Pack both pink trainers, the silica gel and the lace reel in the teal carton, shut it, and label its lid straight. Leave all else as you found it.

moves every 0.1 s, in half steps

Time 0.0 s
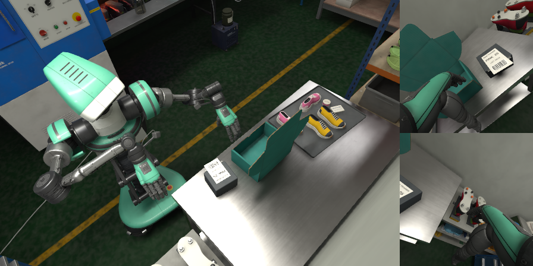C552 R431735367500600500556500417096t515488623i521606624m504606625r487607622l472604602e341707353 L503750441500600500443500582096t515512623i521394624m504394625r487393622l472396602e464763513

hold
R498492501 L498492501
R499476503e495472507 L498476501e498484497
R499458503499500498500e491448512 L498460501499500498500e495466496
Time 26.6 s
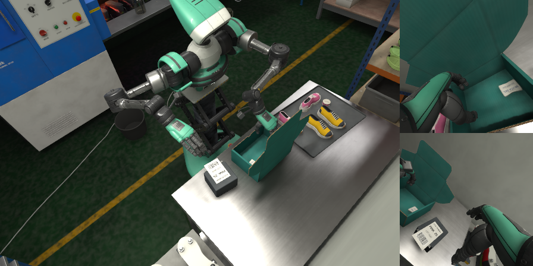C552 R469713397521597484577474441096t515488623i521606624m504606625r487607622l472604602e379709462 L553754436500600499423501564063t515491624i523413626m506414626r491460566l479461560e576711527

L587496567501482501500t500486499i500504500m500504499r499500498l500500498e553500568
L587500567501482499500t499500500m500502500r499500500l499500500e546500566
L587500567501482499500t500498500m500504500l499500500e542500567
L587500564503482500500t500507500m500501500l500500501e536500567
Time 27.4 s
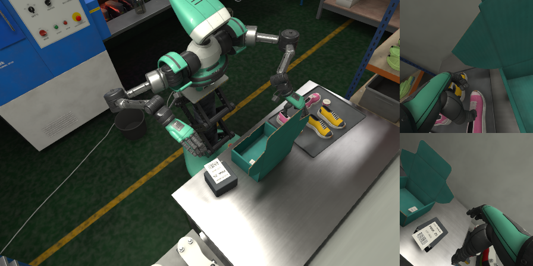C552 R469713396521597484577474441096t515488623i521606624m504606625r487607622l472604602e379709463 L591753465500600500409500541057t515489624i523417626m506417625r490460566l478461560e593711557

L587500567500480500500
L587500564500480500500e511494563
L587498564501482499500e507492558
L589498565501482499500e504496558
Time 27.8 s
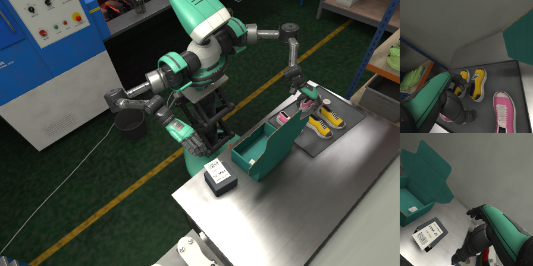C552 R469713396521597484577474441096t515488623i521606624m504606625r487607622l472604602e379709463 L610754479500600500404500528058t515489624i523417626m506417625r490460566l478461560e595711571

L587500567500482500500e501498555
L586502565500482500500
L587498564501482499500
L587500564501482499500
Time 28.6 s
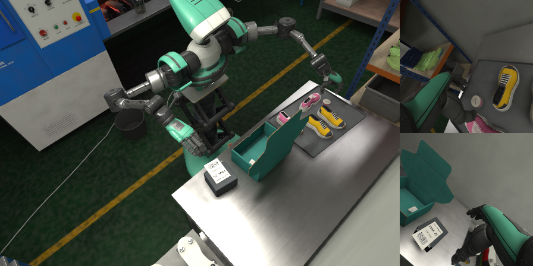C552 R469713397521597484577474441096t515488623i521606624m504606625r487607622l472604602e379708463 L645760506499600500400499496058t515489624i523417626m506417625r490460566l478461560e595712587

L526576520500470497500
L508562506500478497500
L501534501500488500500
hold
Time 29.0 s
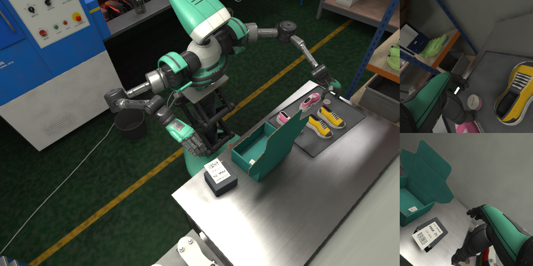C552 R469713396521597484577474441096t515488623i521606624m504606625r487607622l472604602e379709463 L649773509500600500402500479058t515489624i523417626m506417625r490460566l478461560e595716584

hold
hold
L498520504
L498542510
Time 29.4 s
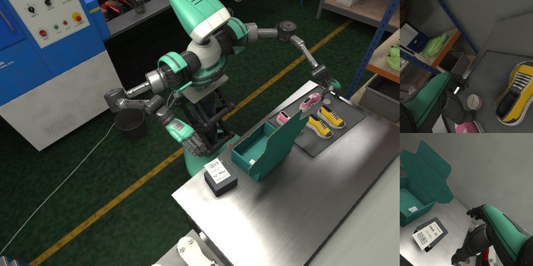C552 R469713397521597484577474441096t515488623i521606624m504606625r487607622l472604602e379708463 L649774509500600500402500479058t515489624i523417626m506417625r490460566l478461560e595717584

L500548508
L500542503
L500524500
L499508501
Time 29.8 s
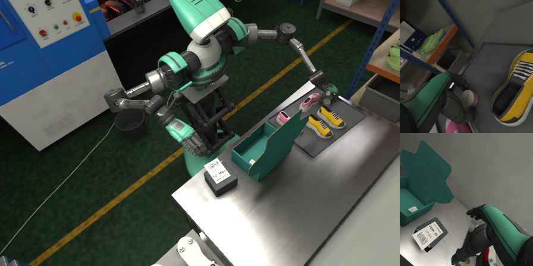C552 R469713397521597484577474441096t515488623i521606624m504606625r487607622l472604602e379709463 L649783510500600500402500479058t515489624i523417626m506417625r490460566l478461560e594720584

hold
hold
Lt500497500i500501499m500503500
Lt500494500i500503499m500505500
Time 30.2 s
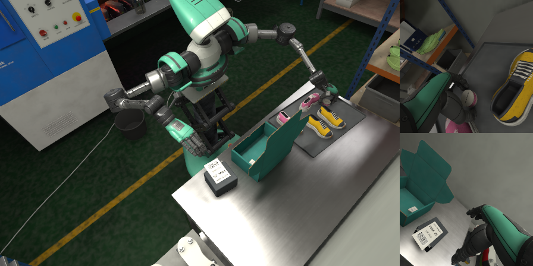C552 R469713397521597484577474441096t515488623i521606624m504606625r487607622l472604602e379709463 L649783510500600500402500479055t515488624i523417625m506418625r490460566l478461560e594720584

Li501504500m500505500
Lt500495500i501505500m500505500
Lt500496500i500505500m500505500
Lt500496500i500505500m500505500
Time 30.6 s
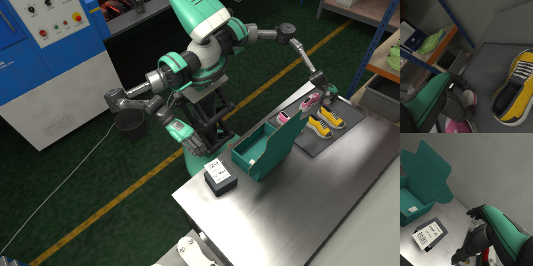C552 R469713396521597484577474441096t515488623i521606624m504606625r487607622l472604602e379709463 L649783510500600500402500479043t515482624i524423625m506425625r490460566l478461560e594720584

Lt500497500i500505500m500505500
Lt500496500i500505500m500505500
Lt500496500i500505500m500505500
Lt500496500i500505500m500505500
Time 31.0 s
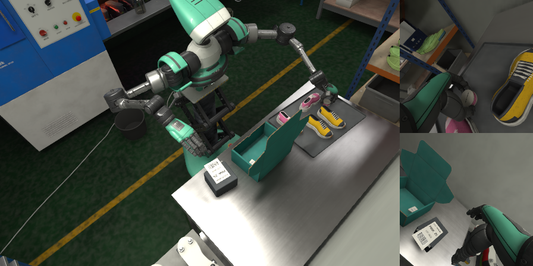C552 R469713396521597484577474441096t515488623i521606624m504606625r487607622l472604602e379709463 L649783510500600500402500479034t515479625i524429625m506430626r490460566l478461560e594720584

Lt500501500i500504500m500500499
Lt500498500i499500500m500501500
Lt500492499i499501500m500503499r500500499l501500499
Lt501487498i499503499m500506499r500500497l501500497
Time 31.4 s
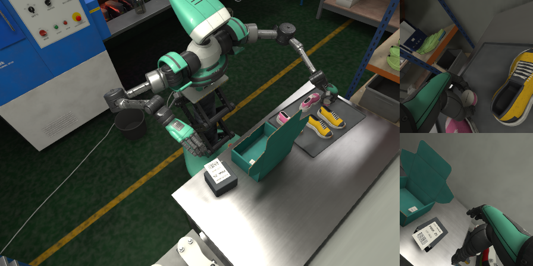C552 R469713396521597484577474441096t515488623i521606624m504606625r487607622l472604602e379709463 L649783510500600500402500479033t515478625i523430626m506430625r490460565l479461559e594720584

Lt501487497i500505499m500506498
L500492500i500507499m500508498r500500497l501500497
L500484500r500500497l501499497
L500472500
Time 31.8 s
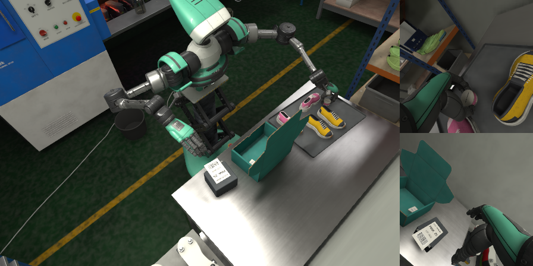C552 R469713396521597484577474441096t515488623i521606624m504606625r487607622l472604602e379709463 L649780510500600500402500479032t515478624i524431626m507431626r490460561l479460555e594719584

L500468500t501488498r500499497l500500498
L500478500i499505499r500499497l500500498
L500492500
hold
Lm499506498r500499498l500499498
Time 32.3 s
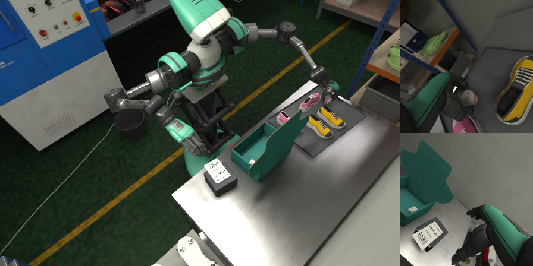C552 R469713396521597484577474441096t515488623i521606624m504606625r487607622l472604602e379709463 L649777510500600500402500479032t515478624i524431626m507431626r490459558l479460553e594718585

L500496500500502500500
L500474500500510500500e501484510
L499450499500518500500
L490428492500528500500r500498499l500499500
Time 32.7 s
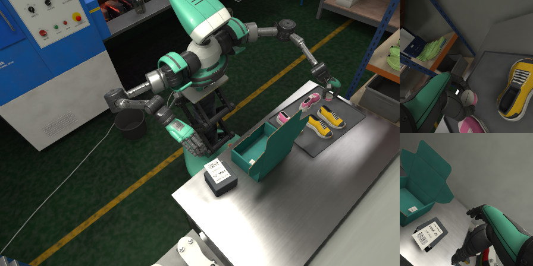C552 R469713396521597484577474441096t515488623i521606624m504606625r487607622l472604602e379709462 L649770510500600500401500489032t515478624i524431626m506431626r490458556l478459551e594715587

L480418483500536500500
L459426467500536500500
L439444447500532500500
L425468435500526500500
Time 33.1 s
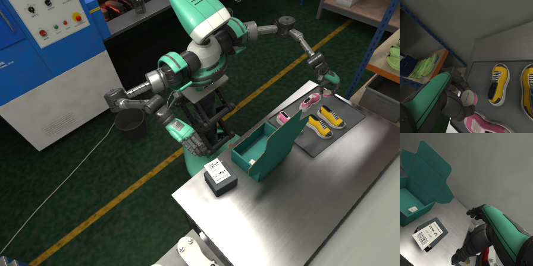C552 R469712397521597484577474441096t515488623i521606624m504606625r487607622l472604602e379709462 L638755501500600500401500514032t515478624i524431626m506431626r490457556l478458551e594712589

L417486429500520500500e505492463
L414498429500516500500e505494455
L414500429499514501500e504498448
L414502429499514501500e501502442
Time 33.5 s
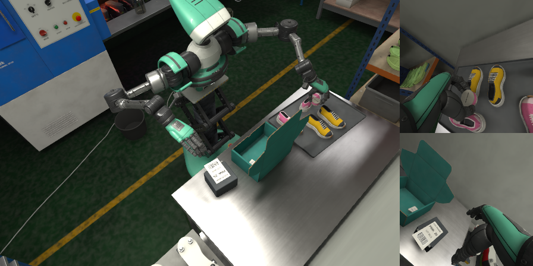C552 R469713396521597484577474441096t515488623i521606624m504606625r487607622l472604602e379709462 L620755486500600500403500526032t515478624i524431626m506431626r490457556l478458551e595711580

L416498428500516500500e499500439
L416500428500516500500e495500432
L416500431500516503500e492502432
L416498431500516503500t500487498e489502434
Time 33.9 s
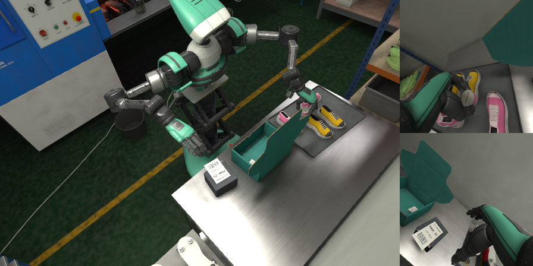C552 R469713396521597484577474441096t515488623i521606624m504606625r487607622l472604602e379708463 L602755470500600500407500537032t515478624i524431626m506431626r490457556l478458551e594711566

L414500429500516500500e485502430
L414500429499514499500e480500427
L414500429499514501500e475500428
L414498429499516501500e470500428
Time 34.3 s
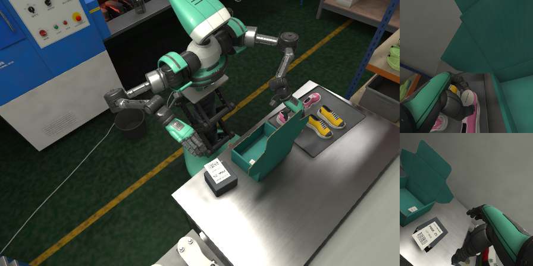C552 R469713396521597484577474441096t515488623i521606624m504606625r487607622l472604602e379709463 L583755455500600500412500547032t515478625i524431626m506431626r490457556l478458551e590711550

L416500431500516500500e463500423
L417500429500516500500e460498429
L414500429499516501500
L414498429497516500500
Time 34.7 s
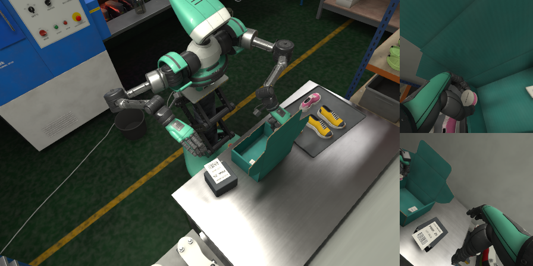C552 R469713396521597484577474441096t515488623i521606624m504606625r487607622l472604602e379709463 L565755439500600500418500558032t515478625i524431626m506431626r490457556l478458551e581711534

L416500431499514499500
L416500431500514500500e435496434
L416502431499516501500e432494440
L419512431497518500500
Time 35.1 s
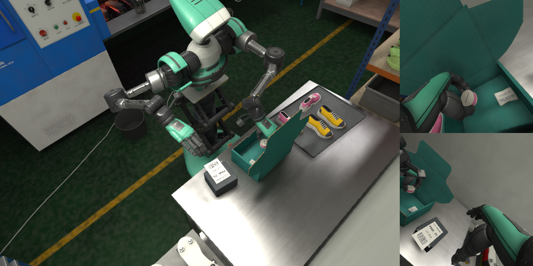C552 R469713396521597484577474441096t515488623i521606624m504606625r487607622l472604602e379708463 L547755424500600500425500567032t515478625i524431626m506431626r490457556l478458551e567711519

L423528435497520500500
L436556447497524500500
L454578461497528500500
L474584477500524500500
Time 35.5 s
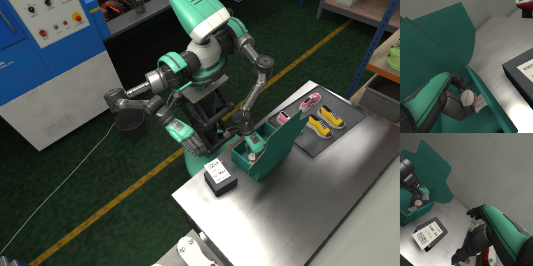C552 R469713396521597484577474441096t515488623i521606624m504606625r487607622l472604602e379708463 L534769413500600500439500579032t515478625i524431626m506431626r490457556l478458551e554716512

L489578491500518500500e492532500
L496560496497510500500
L500542500
L500522500
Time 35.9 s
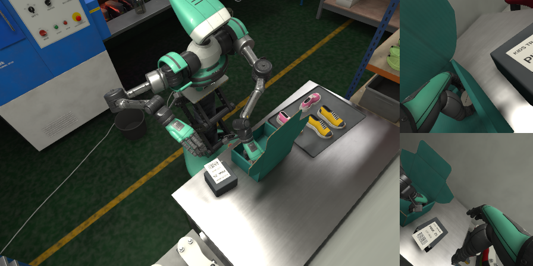C552 R469713396521597484577474441096t515488623i521606624m504606625r487607622l472604602e379709463 L533780412500600500444500583032t515478625i524431626m506431626r490457556l478458551e552722511

L500506500500500500500
hold
hold
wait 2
Lt500494499i500503499m500503499
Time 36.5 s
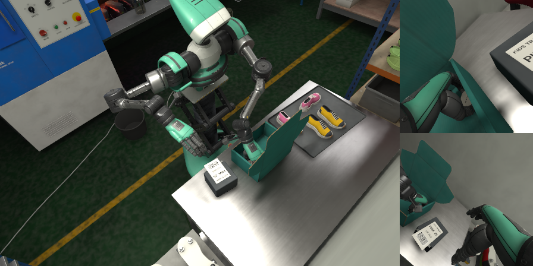C552 R469713396521597484577474441096t515488623i521606624m504606625r487607622l472604602e379709463 L533780412500600500444500583032t515478625i524431626m506431626r490457556l478458551e552722511

Lt500499500i500501500m500501500
Lt500501500i500499500m500499500
Lt500501500i500498500m500498500
Lt500502500i500497500m500497500
Lt500502500i500497500m500497500
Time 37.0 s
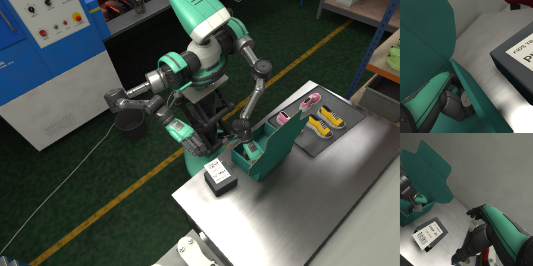C552 R469713396521597484577474441096t515488623i521606624m504606625r487607622l472604602e379709463 L533780412500600500444500583036t515480625i524429626m506430626r490457556l478458551e552723511

Lt500507500i500492500m500492500r500502504l501502502
L500498500t500508500i500491500m500490500l500501502
Lt500506500r500502507l501502506
Lr500500504l500500504
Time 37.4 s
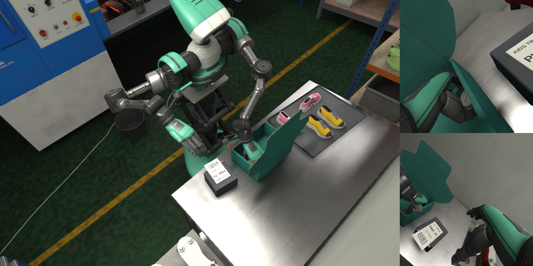C552 R469713396521597484577474441096t515488623i521606624m504606625r487607622l472604602e379709463 L533780412500600500444500583053t514488625i524420626m506419626r490459560l478460554e552723511

Lr500500504l500501502
Ll500500502
Lr500500502
L500498500
L501482501500496500500r500501501l500500502
